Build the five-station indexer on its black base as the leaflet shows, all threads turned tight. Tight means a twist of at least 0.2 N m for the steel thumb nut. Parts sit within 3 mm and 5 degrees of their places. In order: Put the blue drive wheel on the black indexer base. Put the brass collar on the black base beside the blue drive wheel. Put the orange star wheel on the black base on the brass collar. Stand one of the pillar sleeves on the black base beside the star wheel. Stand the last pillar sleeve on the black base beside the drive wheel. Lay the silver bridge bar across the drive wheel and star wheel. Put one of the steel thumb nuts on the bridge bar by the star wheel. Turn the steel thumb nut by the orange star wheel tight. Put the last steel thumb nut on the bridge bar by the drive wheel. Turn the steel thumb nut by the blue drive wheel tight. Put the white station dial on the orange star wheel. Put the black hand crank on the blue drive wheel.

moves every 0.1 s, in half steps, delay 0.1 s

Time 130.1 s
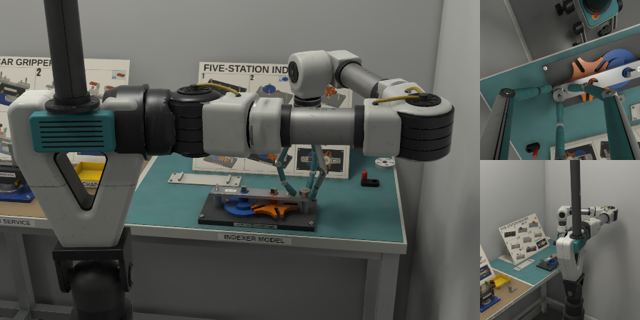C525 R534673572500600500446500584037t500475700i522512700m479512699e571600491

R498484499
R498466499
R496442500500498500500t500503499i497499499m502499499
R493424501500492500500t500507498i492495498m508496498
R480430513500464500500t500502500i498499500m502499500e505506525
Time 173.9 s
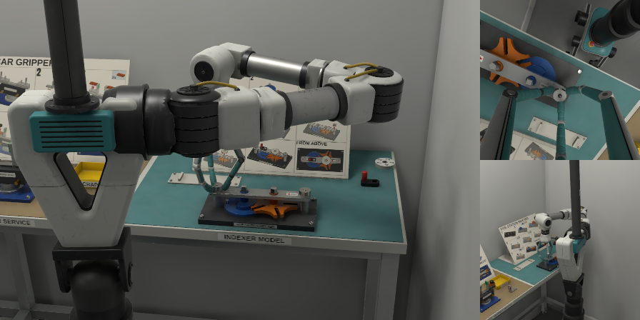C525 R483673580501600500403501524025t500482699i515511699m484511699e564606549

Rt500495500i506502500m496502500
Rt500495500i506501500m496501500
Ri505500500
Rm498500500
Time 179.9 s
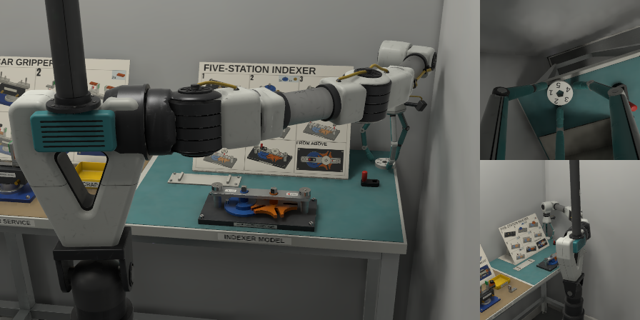C525 R596686640500600500416500446059t500465700i531518699m469518699e560609557

Rt500506500i496498500m504498500
Rt500506500i496498500m504498500
Rt500501499i499500500m500500501
Rt500505499i494496499m505497499
Rt500509497i489493497m511493497
Rt500512497i485491496m515491496
R496496496
R495492488
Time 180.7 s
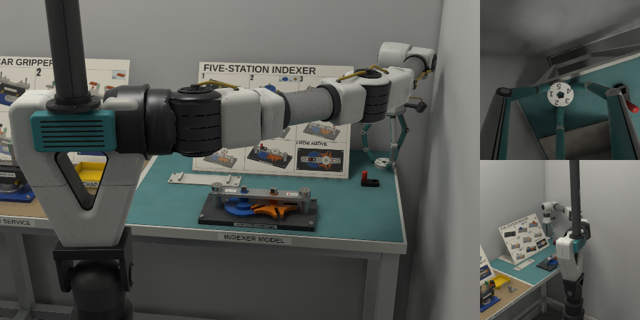C525 R596687640500600500416500446049t500471699i527516699m472516699e560609557

R493484479
R487472458501502498500
R476456435502504501500
R459440406502510501500
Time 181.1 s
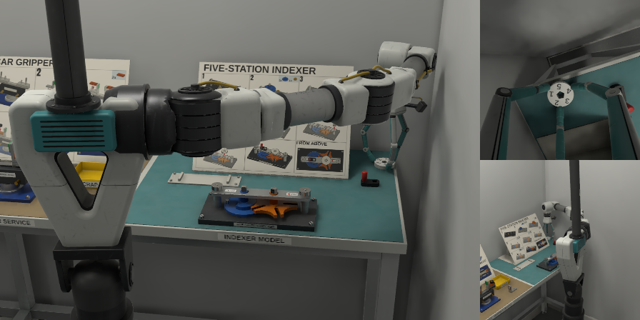C525 R596686638500600500416500446049t500471699i527516699m473516699e562609553

R440428381502518501500
R418424368500526500500
R399426365499534502500
R383434371499542502500
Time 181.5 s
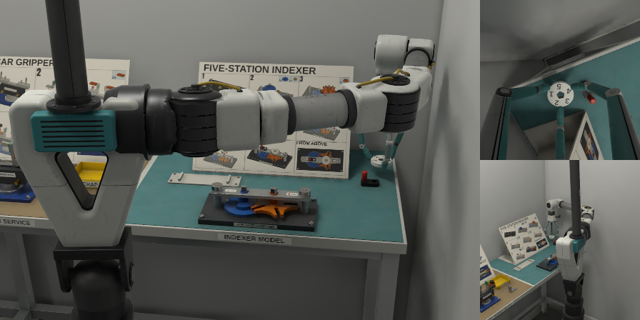C525 R589677622501600501412501453049t500471699i527516699m473516699e570605533

R372442376498548504500
R360450382498554504500
R352456389498558504500
R346466397498562504500e500494428
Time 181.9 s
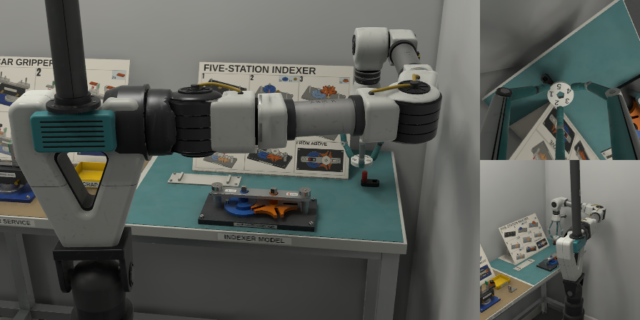C525 R568667601501600501402502478049t500471699i527516699m473516699e573601509

R339472405498564504500
R335480409498568504500
R332488415498570504500
R332500424498570504500
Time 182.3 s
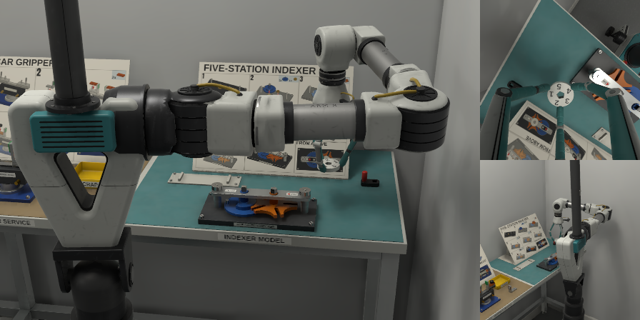C525 R544663586501600501401501512049t500471699i527516699m473516699e573600502

R341510433498568504500
R369520449498556504500
R404526464498540504500
R444522479499524502500
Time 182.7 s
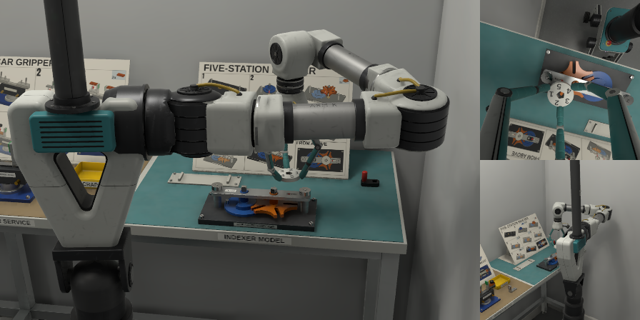C525 R521665576501600501411501545049t500471699i527516699m473516699e573600505

R470512488499512502500
hold
hold
R496498498
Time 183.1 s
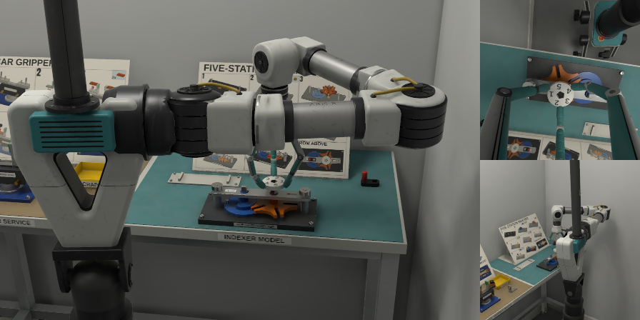C525 R517667574501600500414500551049t500471699i527516699m473516699e573600506

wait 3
R498498499
R498500499
hold
hold
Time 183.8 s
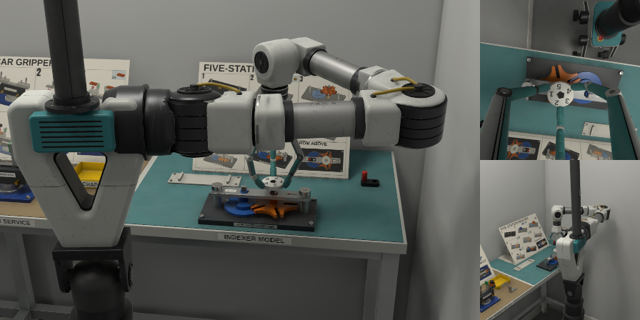C525 R517667575500600500414500551049t500471699i527516699m473516699e573600507

hold
R498500499500498500500
R498504499500496500500
R498508499t500509498i485492496m515491496
R498510499
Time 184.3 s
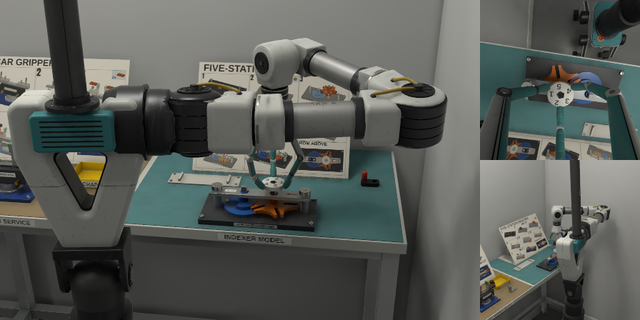C525 R517668575500600500414500551049t500471699i527516699m473516699e573600507

R499510497
R497508496
hold
R496502498
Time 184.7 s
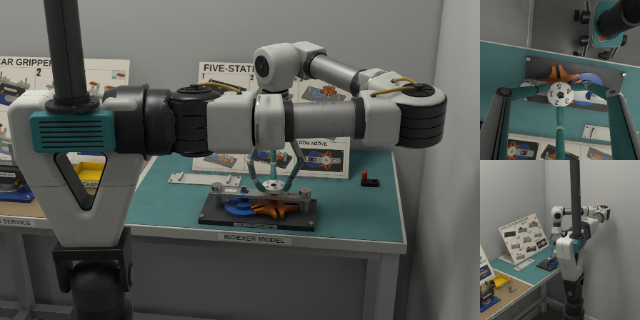C525 R517670575500600500413500550049t500471699i527516699m472516699e573600506

hold
hold
hold
R498502499500502500500
R498508499500504500500
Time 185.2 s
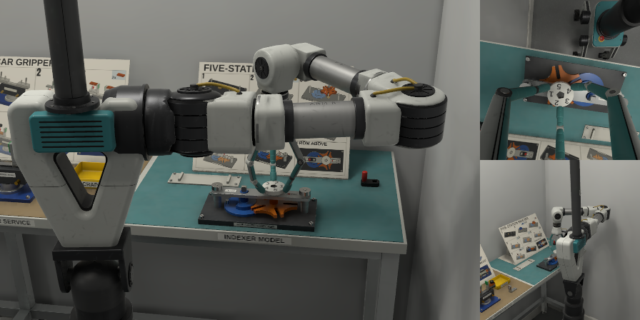C525 R517670575500600500413500550049t500471699i527516699m472516699e573600506

R498510499
R496510498
hold
hold
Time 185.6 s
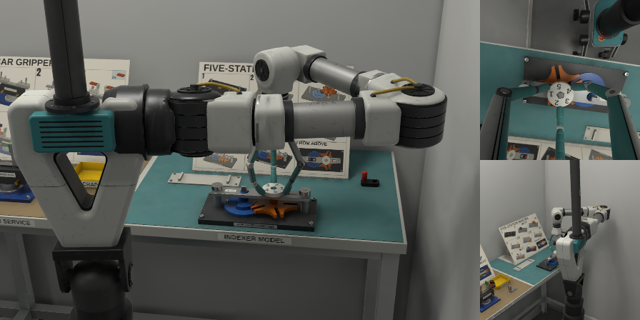C525 R517672575500600500414500551049t500471699i527516699m472516699e573600506

hold
Rt500507499i490494497m512494497
Rt500502499i497498499m504498499
Rt500499500i501500500m499500500
Rt500499500i501501500m499501500
Rt500498500i501501500m499501500
Rt500498500i502501500m498501500
Rt500494500i505503500m495503500
Rt500494500
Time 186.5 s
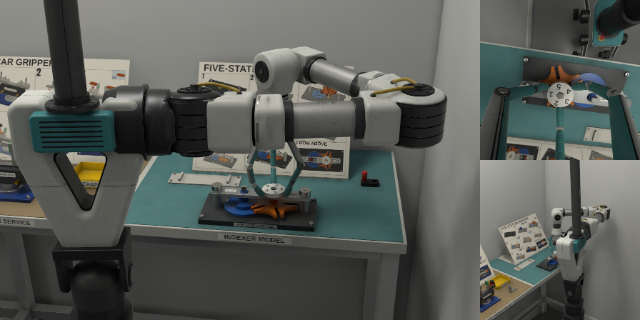C525 R517672575500600500414500551054t500468699i529517699m470517699e573600506

R499496497m498502500
hold
R498494499
R498480499
